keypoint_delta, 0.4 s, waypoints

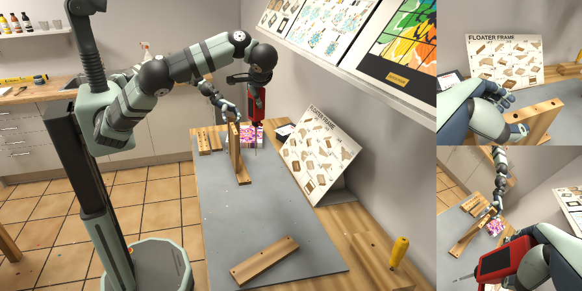R 87 342 793, 0 100 9, -1 -9 100, 31, tips -7 17 101, 19 56 104, 5 65 105, -13 61 101. L 24 561 1118, 4 62 -79, -98 -11 -14, 38, tips 12 -14 105, 18 -65 105, 3 -65 105, -11 -65 102. Base. Camera 816, -3 53 85, 100 7 0

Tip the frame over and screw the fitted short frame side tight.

R499499501501498514501502483t522549477i498475489m499478491r502491497 L499499500497501500505502501t500500500i500501500m500500500r500501500 B500500500
